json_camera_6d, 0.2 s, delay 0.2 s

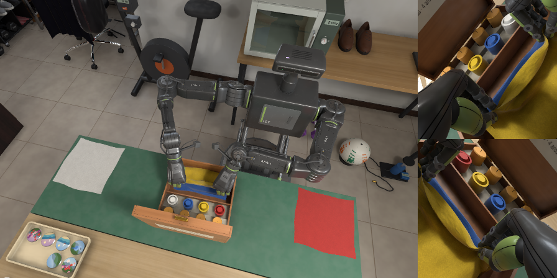R -120 194 1126, 0 52 85, 17 84 -51, 0, tips 15 37 124, 21 49 125, 3 45 124, -13 47 122, -27 49 110. L 47 219 1110, -1 52 86, 56 -71 43, 0, tips 15 -33 124, 21 -47 125, 2 -46 125, -13 -47 122, -28 -49 110. Base. Camera 1864, 1 -54 -84
{"right": {"position": [-0.120, 0.194, 1.126], "rotation": [0.985, -0.144, 0.092, 0.171, 0.841, -0.513], "gripper": 0.000, "thumb": [0.015, 0.037, 0.124], "index": [0.021, 0.049, 0.125], "middle": [0.003, 0.045, 0.124], "ring": [-0.013, 0.047, 0.122], "little": [-0.027, 0.049, 0.110]}, "left": {"position": [0.047, 0.219, 1.110], "rotation": [-0.829, -0.483, 0.282, 0.559, -0.706, 0.434], "gripper": 0.000, "thumb": [0.015, -0.033, 0.124], "index": [0.021, -0.047, 0.125], "middle": [0.002, -0.046, 0.125], "ring": [-0.013, -0.047, 0.122], "little": [-0.028, -0.049, 0.110]}, "base": [0.000, 0.000, 0.000]}

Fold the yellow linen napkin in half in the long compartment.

{"right": {"position": [-0.120, 0.188, 1.123], "rotation": [0.987, -0.159, 0.017, 0.156, 0.934, -0.320], "gripper": 0.000, "thumb": [0.019, 0.071, 0.107], "index": [0.019, 0.029, 0.115], "middle": [0.005, 0.038, 0.120], "ring": [-0.013, 0.047, 0.122], "little": [-0.027, 0.049, 0.109]}, "left": {"position": [0.048, 0.213, 1.107], "rotation": [-0.840, -0.505, 0.200, 0.542, -0.804, 0.245], "gripper": 0.000, "thumb": [0.019, -0.067, 0.109], "index": [0.019, -0.029, 0.115], "middle": [0.005, -0.038, 0.120], "ring": [-0.013, -0.047, 0.122], "little": [-0.028, -0.049, 0.110]}, "base": [0.000, 0.000, 0.000]}
